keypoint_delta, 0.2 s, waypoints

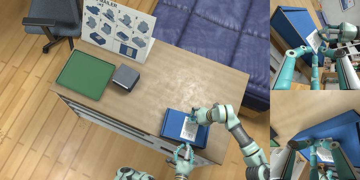R 290 1229 283, -39 91 13, 19 21 -96, 0, tips 0 -9 143, 2 3 141, -8 -1 143. L 250 1213 137, 27 32 91, 10 -95 31, 20, tips 0 18 146, 16 -9 146, -16 -9 146. Base. Camera 2052, 0 94 34, 100 0 0

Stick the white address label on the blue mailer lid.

R500504497500500498500500498t500510494i491494493m513494491 L500542505499506497501486503t500497499i496502498m505503498 B500500500
